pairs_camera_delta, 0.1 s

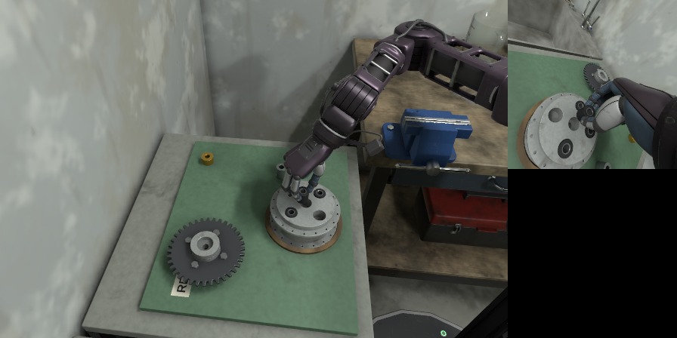R 96 44 738, 1 68 73, -88 36 -32, 16, tips 13 24 104, 19 53 105, 5 53 105, -9 35 47, -18 35 43. Base. Camera 693, -1 -69 -73

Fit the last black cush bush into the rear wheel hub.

position x=+30 y=+20 z=-8 rotation rx=-0.3 ry=-3.9 rz=-4.5 grip=-15 thumb thumb_x=+2 thumb_y=+21 thumb_z=-8 index index_x=-2 index_y=-10 index_z=-3 middle middle_x=+0 middle_y=-11 middle_z=-4 ring ring_x=+0 ring_y=+0 ring_z=+0 little little_x=+0 little_y=+0 little_z=+0 | base forward=+0 left=+0 turn_left=+0.0
